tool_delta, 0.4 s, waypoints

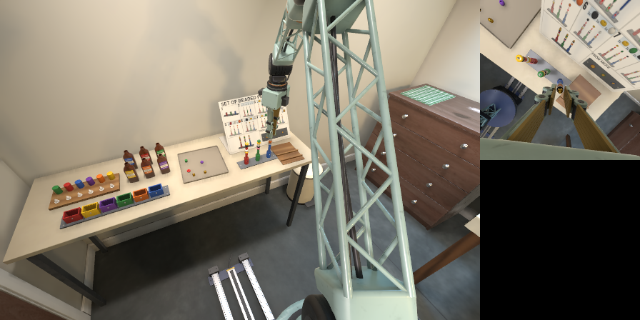R 163 627 916, 0 100 0, 59 0 81, 22. Camera 803, 0 67 74, 100 0 0

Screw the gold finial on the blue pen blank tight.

R500500500500500424500
